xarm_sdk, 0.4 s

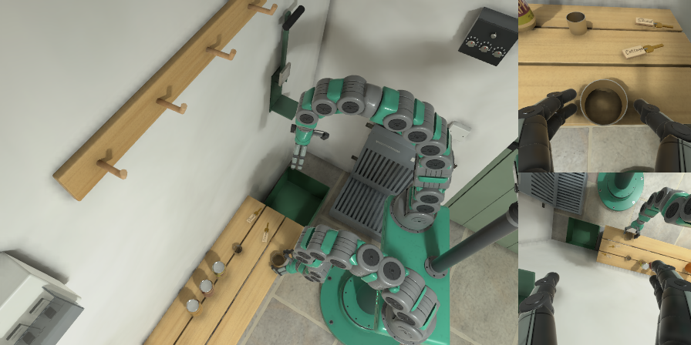R 559 -214 701, 0 0 -100, 0 100 0, 126, tips 0 -75 146, 12 74 147, -12 74 147. L 543 8 29, 63 -25 -73, -36 -93 0, 81, tips 0 51 146, 12 -47 146, -12 -47 146. Camera 553 539 1864, 10 -47 -88, -97 -23 2
right.set_servo_cartesian([559.0, -213.7, 701.1, -180.0, 0.0, -180.0])
right.set_gripper_position(850)
right.move_thumb(0.0, -74.9, 145.6)
right.move_index(11.5, 73.6, 146.7)
right.move_middle(-11.5, 73.6, 146.7)
left.set_servo_cartesian([543.3, 7.6, 29.1, 179.7, -42.7, -21.1])
left.set_gripper_position(545)
left.move_thumb(0.0, 50.6, 145.6)
left.move_index(11.5, -47.4, 146.4)
left.move_middle(-11.5, -47.3, 146.4)

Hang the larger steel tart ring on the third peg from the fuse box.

left.set_servo_cartesian([547.0, 5.1, 21.3, 179.7, -42.7, -21.1])
left.set_gripper_position(510)
left.move_thumb(0.0, 49.5, 144.6)
left.move_index(11.5, -44.3, 146.4)
left.move_middle(-11.5, -44.3, 146.4)
